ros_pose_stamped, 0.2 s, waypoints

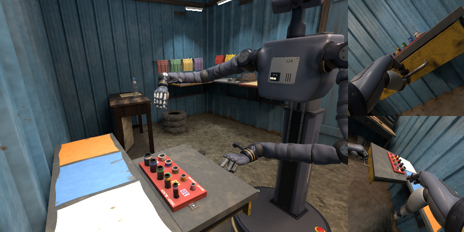R 528 -407 952, 20 28 -94, 53 77 34, 96, tips 15 -12 123, 21 106 124, 4 106 125, -13 107 122, -28 104 102. L 486 3 728, 70 0 -71, -71 0 -70, 0, tips 15 -41 123, 22 -52 125, 8 -50 123, -9 -41 58, -21 -40 53. Base. Camera 970 500 1207, -46 -84 -29, -87 50 -5
right_pose: {position: {x: 0.5283, y: -0.4071, z: 0.9518}, orientation: {x: 0.294, y: 0.940, z: 0.165, w: 0.053}}
right_gripper: {position: 0.0960}
right_thumb: {thumb_x: 0.0150, thumb_y: -0.0121, thumb_z: 0.1231}
right_index: {index_x: 0.0211, index_y: 0.1057, index_z: 0.1242}
right_middle: {middle_x: 0.0040, middle_y: 0.1063, middle_z: 0.1253}
right_ring: {ring_x: -0.0125, ring_y: 0.1067, ring_z: 0.1216}
right_little: {little_x: -0.0282, little_y: 0.1044, little_z: 0.1022}
left_pose: {position: {x: 0.4862, y: 0.0029, z: 0.7283}, orientation: {x: -0.652, y: 0.656, z: -0.268, w: 0.268}}
left_gripper: {position: 0.0000}
left_thumb: {thumb_x: 0.0150, thumb_y: -0.0409, thumb_z: 0.1230}
left_index: {index_x: 0.0218, index_y: -0.0517, index_z: 0.1255}
left_middle: {middle_x: 0.0082, middle_y: -0.0498, middle_z: 0.1235}
left_ring: {ring_x: -0.0094, ring_y: -0.0406, ring_z: 0.0582}
left_little: {little_x: -0.0211, little_y: -0.0402, little_z: 0.0529}
base: {forward: 0.0000, left: 0.0000, turn_left: 0.000}

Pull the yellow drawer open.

right_pose: {position: {x: 0.5274, y: -0.4070, z: 0.9519}, orientation: {x: 0.294, y: 0.940, z: 0.165, w: 0.054}}
right_thumb: {thumb_x: 0.0149, thumb_y: -0.0120, thumb_z: 0.1231}
right_index: {index_x: 0.0211, index_y: 0.1056, index_z: 0.1243}
right_ring: {ring_x: -0.0126, ring_y: 0.1067, ring_z: 0.1216}
right_little: {little_x: -0.0282, little_y: 0.1043, little_z: 0.1022}
left_pose: {position: {x: 0.4761, y: 0.0026, z: 0.7322}, orientation: {x: -0.651, y: 0.658, z: -0.268, w: 0.266}}
left_gripper: {position: 0.0007}
left_thumb: {thumb_x: 0.0190, thumb_y: -0.0711, thumb_z: 0.1073}
left_index: {index_x: 0.0191, index_y: -0.0329, index_z: 0.1165}
left_middle: {middle_x: 0.0053, middle_y: -0.0396, middle_z: 0.1165}
left_ring: {ring_x: -0.0100, ring_y: -0.0415, ring_z: 0.0565}
left_little: {little_x: -0.0212, little_y: -0.0411, little_z: 0.0513}
base: {forward: -0.0004, left: 0.0000, turn_left: 0.000}
